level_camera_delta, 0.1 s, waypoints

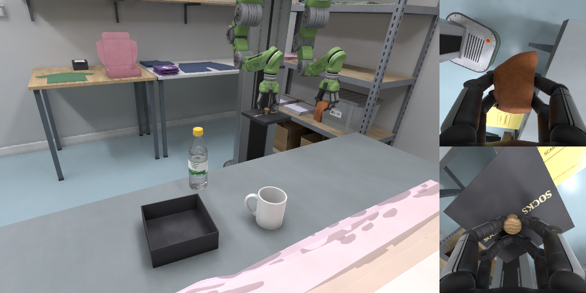R 246 418 1250, 0 100 1, -100 0 6, 14, tips 19 -15 146, 18 15 146, -18 5 145, -18 -5 145. L 565 418 1327, -1 100 0, 63 0 -78, 21, tips 18 22 146, 18 -15 146, -18 -16 147, -18 15 147. Base. Camera 538, 2 45 89, 100 -3 0

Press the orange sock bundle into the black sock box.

R498500502500500500486t500524487i500465479m500468478r500531478 L498499501501500499499t500500500i500500500m500500500r500499500 B496470508
